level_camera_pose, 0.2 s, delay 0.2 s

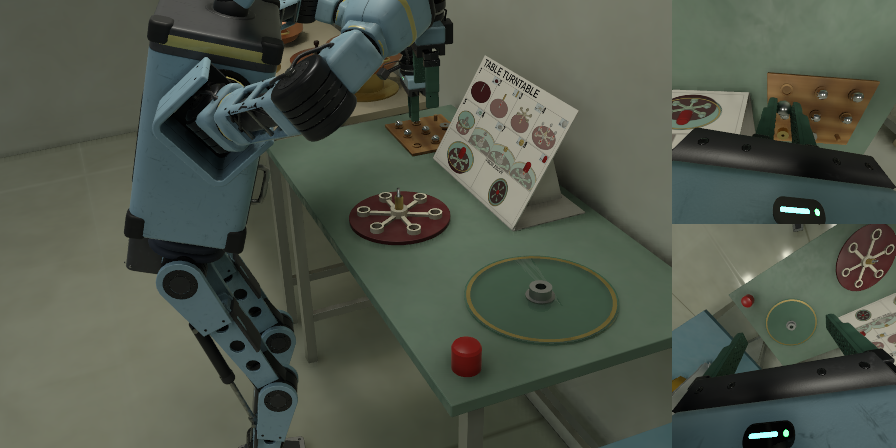R 119 512 1326, 0 100 0, -8 0 100, 110. L 150 869 2055, 1 100 -1, -14 2 99, 20. Base. Camera 976, -4 50 86, 100 7 0
R530628581500600500492500600110 L538717764501600499486502599020 B500500500

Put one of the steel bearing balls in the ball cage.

L530714743501600499486501599000
